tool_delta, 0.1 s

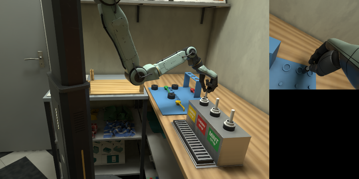R 455 411 1066, 7 100 0, 98 -7 -16, 0, tips 20 47 149, 31 64 150, 8 68 150, -13 48 74. Base. Camera 533, 1 37 93, 100 -3 0

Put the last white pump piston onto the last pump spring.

R464489470497500501499t501509497i499495499m500494498r500500498 B500500500
